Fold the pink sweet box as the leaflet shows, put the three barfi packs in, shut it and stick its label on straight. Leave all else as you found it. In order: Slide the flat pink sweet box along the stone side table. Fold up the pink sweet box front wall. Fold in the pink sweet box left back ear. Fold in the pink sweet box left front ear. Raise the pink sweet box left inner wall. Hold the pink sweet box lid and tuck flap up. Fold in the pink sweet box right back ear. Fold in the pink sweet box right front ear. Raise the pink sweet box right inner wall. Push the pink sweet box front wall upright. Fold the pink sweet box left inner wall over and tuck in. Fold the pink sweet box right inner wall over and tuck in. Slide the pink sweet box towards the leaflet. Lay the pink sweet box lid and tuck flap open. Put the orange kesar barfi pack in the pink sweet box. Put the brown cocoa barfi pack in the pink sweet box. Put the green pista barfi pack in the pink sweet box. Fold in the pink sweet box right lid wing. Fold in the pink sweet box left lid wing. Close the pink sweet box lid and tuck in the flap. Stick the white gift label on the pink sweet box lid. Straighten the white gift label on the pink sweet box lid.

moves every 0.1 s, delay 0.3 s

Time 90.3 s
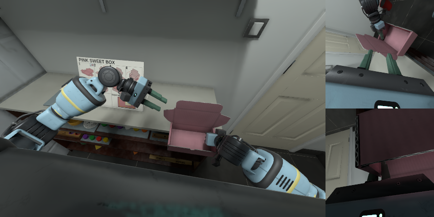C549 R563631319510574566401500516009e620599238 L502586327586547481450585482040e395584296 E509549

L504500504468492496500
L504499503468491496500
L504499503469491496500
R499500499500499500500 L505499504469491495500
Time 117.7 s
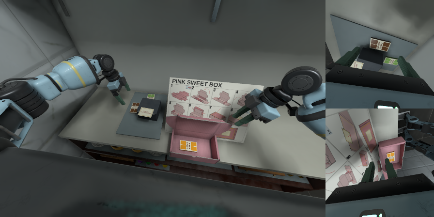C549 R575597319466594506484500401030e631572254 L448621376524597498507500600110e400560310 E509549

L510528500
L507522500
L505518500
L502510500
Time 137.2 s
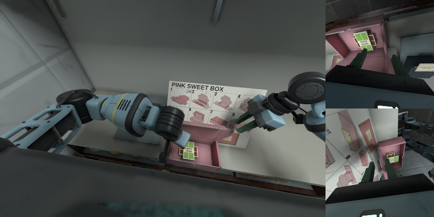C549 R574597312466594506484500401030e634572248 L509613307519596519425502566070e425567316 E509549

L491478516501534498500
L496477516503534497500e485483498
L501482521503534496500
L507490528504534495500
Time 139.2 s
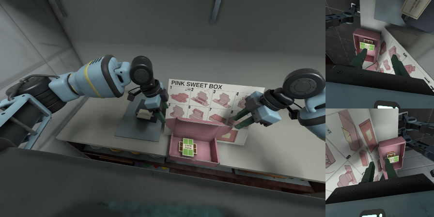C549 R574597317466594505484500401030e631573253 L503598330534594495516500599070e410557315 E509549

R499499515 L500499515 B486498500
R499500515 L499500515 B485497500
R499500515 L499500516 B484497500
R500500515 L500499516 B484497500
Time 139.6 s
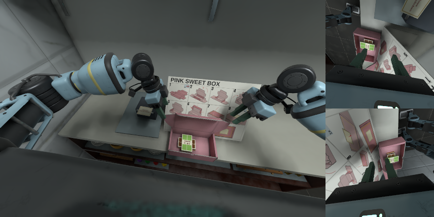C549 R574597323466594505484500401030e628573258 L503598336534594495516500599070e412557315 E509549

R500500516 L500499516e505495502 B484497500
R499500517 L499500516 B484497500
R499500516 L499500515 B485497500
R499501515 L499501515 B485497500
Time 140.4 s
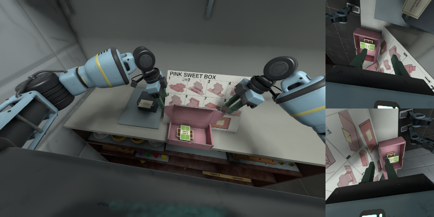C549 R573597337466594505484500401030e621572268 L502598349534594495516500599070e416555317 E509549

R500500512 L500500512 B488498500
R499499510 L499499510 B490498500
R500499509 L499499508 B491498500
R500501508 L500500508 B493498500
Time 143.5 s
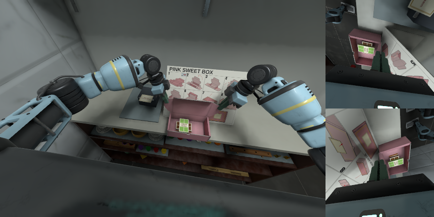C549 R571608347467594510473501404002e616576271 L506609358534594494517500599002e425560317 E509549

R495500491502529500500 L501501489502470499500
R495500492502531501500 L502501489501469499500e488499497
R494501493503531501500 L503502490501468498500
R494501494503530501500 L504502491502468498500
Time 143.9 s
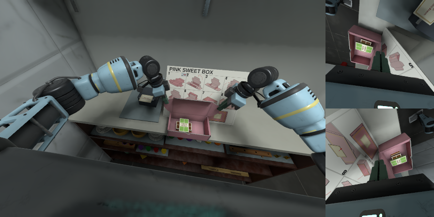C549 R570608345471594519450502413002e619579266 L506609356535594506490497599002e419561316 E509549

R494501494503530502500 L504502491502469498500
R494501494503530502500 L504502492501469497500
R493501495504531502500 L505503492502468497500
R493502496505531502500 L505503493502468497500
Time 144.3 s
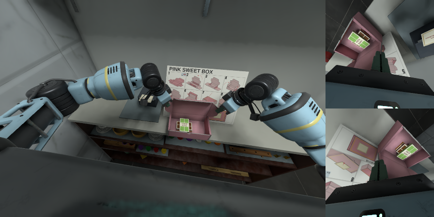C549 R568608341482592535417504444002e620583262 L508610352530592525445495584002e418562316 E509549

R494503496506530503500 L505504493503469495500
R494503495508529504500 L505505492505469494500
R495505493511527503500 L504506492507470493500e519512499
R496507492514524502500 L503508491510474493500
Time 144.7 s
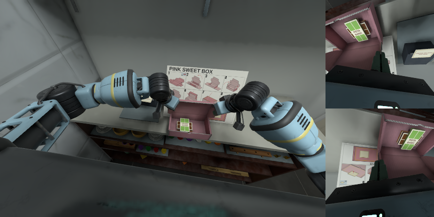C549 R564609339495590544402504482002e616587263 L510610349521590539416496554002e423565316 E509549

R498511490520516500500 L500513489517482493500
R500515487526508497500 L496517487524491494500
R503517486527502495500e513514459 L494520487527497495500
R504519487527499493500e513511459 L493522489528500497500e500520491
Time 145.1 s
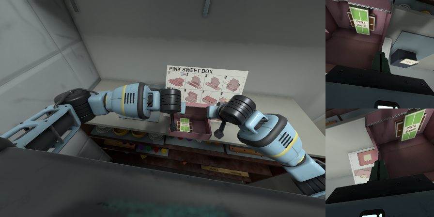C549 R560611336511579560402497522002e611598257 L513612344509579560401502512002e432573315 E509549

R504520489526498492500e510508464 L493523491527502499500e503519491
R504520491525498491500e506507471 L493523493527502499500e505520490
R503514494517499494500 L494516496519501500500
R503507497507500498500 L495508499
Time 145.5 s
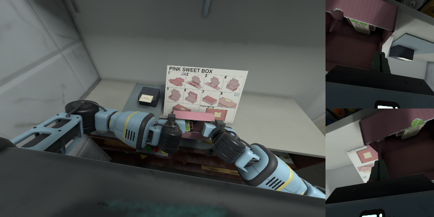C549 R559618330516546587402495520003e616603240 L512619338513546588401504513002e432581311 E509549

hold
hold
R504501501500502500520
hold
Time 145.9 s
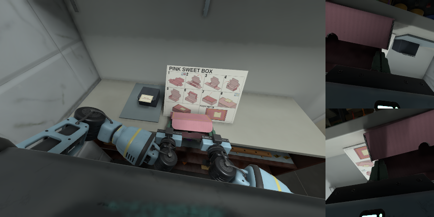C549 R559623328515526595401499516002e617604235 L511624336517525595401502517002e434585309 E509549

L496503501500499500500
hold
R501500497497500501500
R504495488488499503500
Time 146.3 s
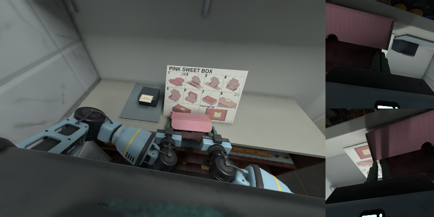C549 R560623328516526595402499517019e617604235 L511624336516526595401502516002e434585309 E509549

R510491483479497504500
R519490491477493502500
R527489499477490500500
R526486502479487495500e530452509
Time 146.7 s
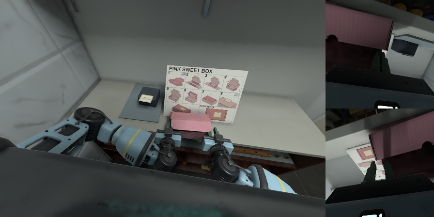C549 R561621324514538592401497516024e621600234 L511624336517525595401503517002e434585309 E509549

R520482503481484490500e524456512
R515479503483481487500e515462515
R513478503484480486500
R511478502484479485500 L484507506
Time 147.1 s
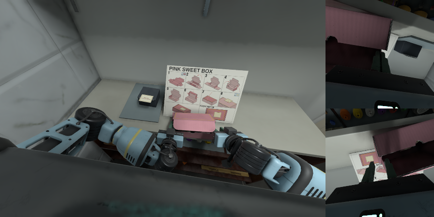C549 R565617323496566575400501493029e632582239 L514623334520525595402506520003e435585309 E509549

R508478502484479485500
R499479503484478485500
R481487503484475487500
R470492505485475488500
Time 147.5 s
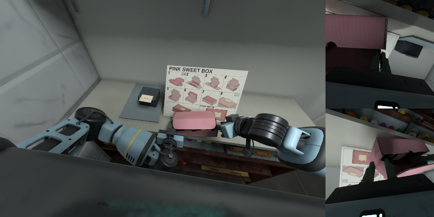C549 R566609324487584553410513458022e634571249 L511624336517525595401504517002e433585309 E509549

R461494506486475489500
R453498507487474490500
R447500508488475491500
R443502508488475491500e443490546
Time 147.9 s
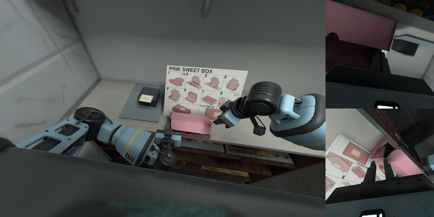C549 R556604325489596527436514424022e622568270 L511624336516525596401502516002e434585309 E509549

R443502508488475491500e439484541
R459501506492482494500e456485526
R483500502
R499500500500499500500
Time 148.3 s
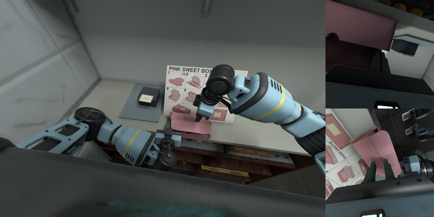C549 R533604329496600505472504404022e597564290 L511624336516525596401502516002e434585309 E509549

hold
hold
hold
R499508499501500500530
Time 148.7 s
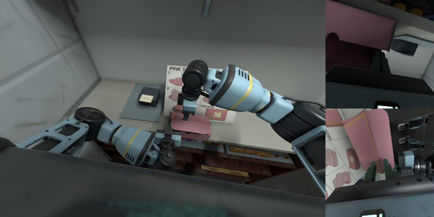C549 R526604330500600500484500401022e592562292 L510624336515525596401502515002e434585309 E509549

R498516498
R497520498501499500500
R497517499
R499511499501500500500
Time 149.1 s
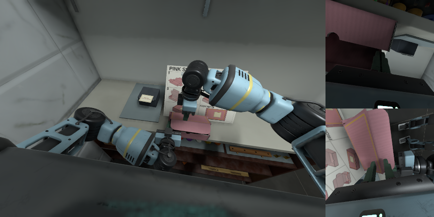C549 R526606329500600500484500401031e593564292 L510624336515525596401502515002e434585309 E509549

R500503500
hold
hold
hold
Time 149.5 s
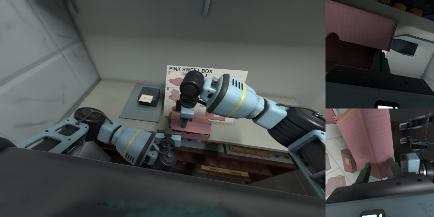C549 R525612329500600502484502401052e592566291 L510624336515525596401502515002e434585309 E509549

L501501500499500500520
hold
hold
hold
L500500499
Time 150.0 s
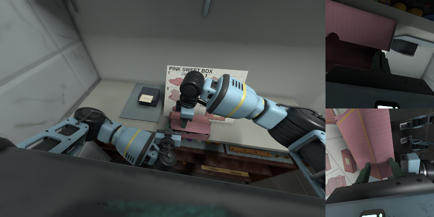C549 R525612329500600502484502401052e592566291 L510624336515525596401502515010e434585309 E509549

L499498492
L497495483
L497494479500499499500
L495495481498500499500e499502500
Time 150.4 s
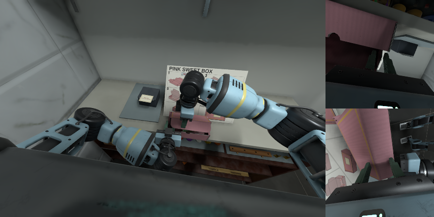C549 R525612329500600502484502401052e592566291 L510624335515526595401502515022e434586309 E509549

L488500492488507500500e474487505
L480505503479514501500e448473507
L478505509478516501500e443466505
L483507511482513501500e454470501
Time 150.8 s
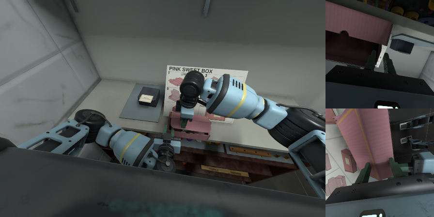C549 R525612329500600502484502401052e592566291 L507623327519533592402504519022e429585309 E509549

L495504519489507500500e476479501
L504503524e494488502
L508506520499501500500e505497503
L510506513
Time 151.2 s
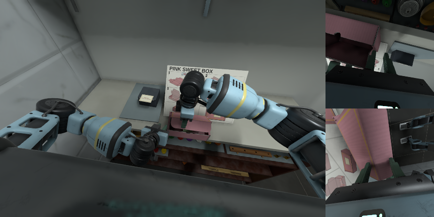C549 R525612329500600502484502401052e593566291 L501625333534555576407510535022e411573310 E509549

L507510506
L504511501
L501510499
hold
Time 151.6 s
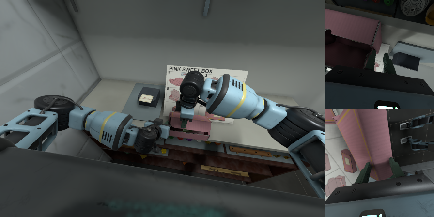C549 R525612329500600502484502401052e592566291 L504628339535556575407510536022e413573311 E509549

hold
hold
R501505505511500498500
R502508508522500496500
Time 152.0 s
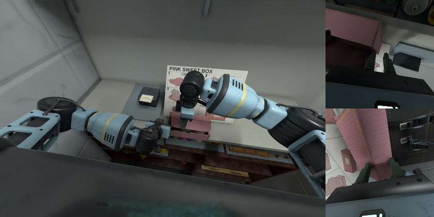C548 R525612329500600502484502401052e593566292 L505628340536554576407511536021e414574311 E509549

R503508509526500496500
R503507510526500496500
R503508512521500497500
R503508513515500498500
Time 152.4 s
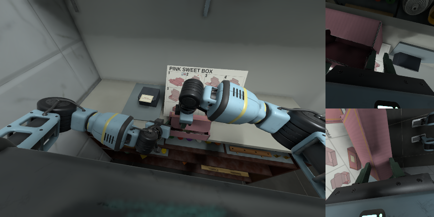C548 R525615331505596528485528405052e596568290 L505628340536554576407511536021e413574311 E509549

R502506510508500498500
hold
R501501503500500500500
hold
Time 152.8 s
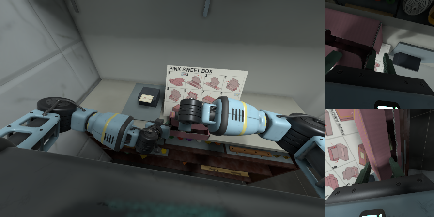C548 R526617334507587549486549414053e597570289 L505628340536554576407511536021e413574311 E509549

hold
R500506501495501501490
R498512499490501502500
R497513498487501502500
R496514495486501502500
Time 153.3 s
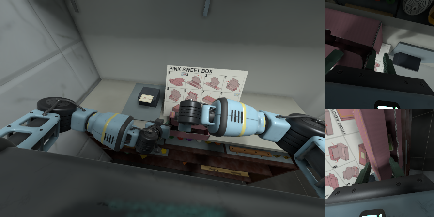C548 R526618335507587549486549414052e596570289 L505628340536554576407511536021e413574311 E509549

R497512491484500503500
R497510487481500504500
R497511488480500504500e494501502
R497514489481500503500 L499507498
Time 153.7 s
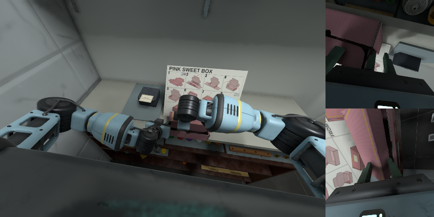C548 R524623332506595532484532407045e594572289 L505628340535554576407511535021e413574311 E509549

R499513494486500502500 L496498495
R499513497491499502500 L491488494496500503500e494486503
R500508498 L485478499493500506500
R500502498498500501500 L480478502490501510500
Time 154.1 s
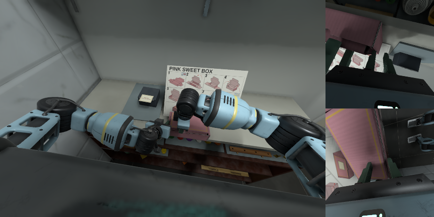C549 R523627328501600506483506402043e591573289 L504628339536555576407511536022e413574311 E509549

L476479504487501512500
L477481504487500511500
L486488502492500507500
L495497500
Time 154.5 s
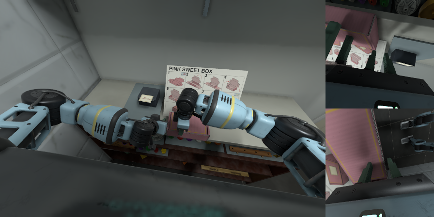C549 R523629328500600501483501401043e591574289 L497619339529567569407505535022e407560313 E509549

L499501500499500500500
hold
hold
hold
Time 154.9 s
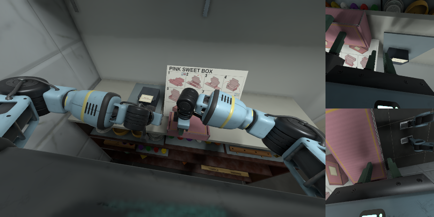C549 R523629328500600501483501401043e591574289 L492615340524575562407500536022e404555312 E509549

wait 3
L500501499
Le502497501
L500501500
hold
R500502500
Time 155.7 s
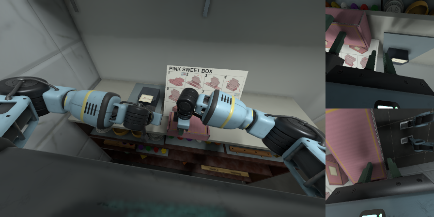C549 R523629328500600501483501401043e591574289 L492615340524575561406501535022e405555313 E509549

R500504500
R500506500
hold
hold
R500506499
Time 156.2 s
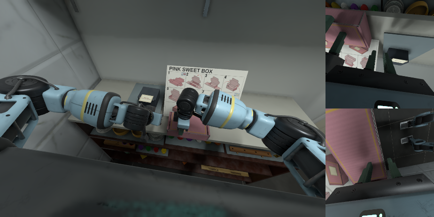C549 R523629328500600501483501401042e591574289 L492615340524575561407501535022e405555313 E509549

hold
hold
R500491500498500500537 L487501511494496488503
R502476501 L473502522488492475500
R508466509500500500500 L466500526487490470500
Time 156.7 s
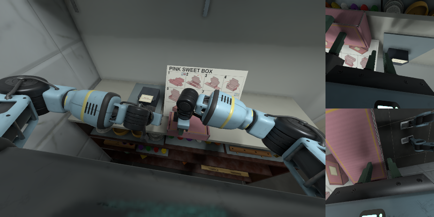C549 R523629328500600501483501401043e591574289 L492615340524575561406501535022e405555313 E509549

R517469514 L467499525486490469500e454500465
R528473521501500500500 L468500526486490470500e463497468
R533477525 L470499525487490471500e473497474
R525483520501500500500 L478498519491493479500
